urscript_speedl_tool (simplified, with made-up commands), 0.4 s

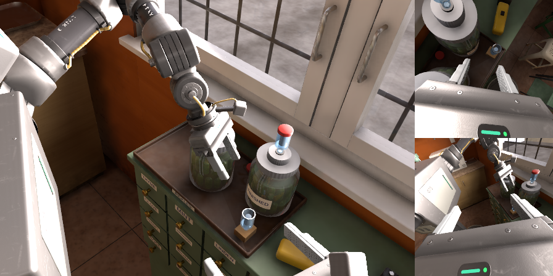R 79 420 238, -43 32 84, 89 0 45, 110. L 79 619 569, 47 86 -22, -42 0 -91, 59. Camera 803, 3 69 73, 100 -5 0

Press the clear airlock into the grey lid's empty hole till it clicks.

right: speedl(in_tool([0.000, 0.000, 0.000, 0.00, 0.00, 0.00]), a=5)
right: rq_move(0)
left: speedl(in_tool([-0.003, 0.100, 0.152, 0.34, 0.26, -0.48]), a=5)
left: rq_move(119)
